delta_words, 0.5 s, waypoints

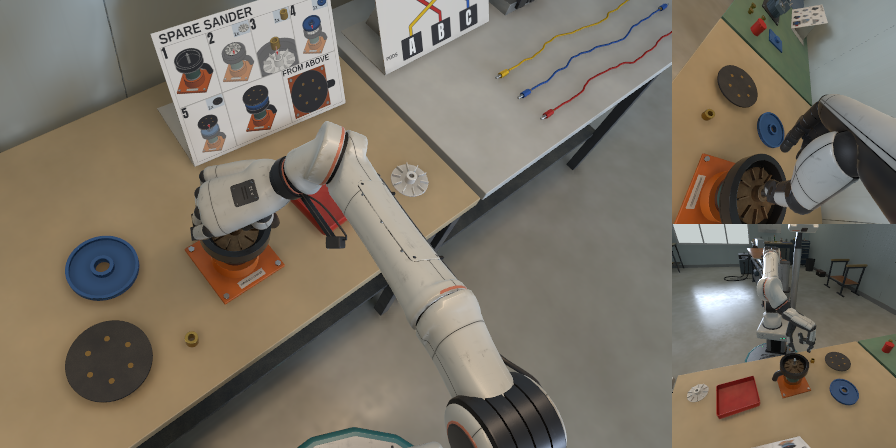R -61 886 488, -15 95 29, -93 -4 -35, 31, tips 21 30 177, 21 103 178, 9 62 106, -14 57 94, -31 56 84. Camera 1093, 13 86 50, 99 -15 0

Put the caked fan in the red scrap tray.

R right 14 down 1 away 38 cw 2 close 1t500500500i500500500m500500499r500500500l500500499
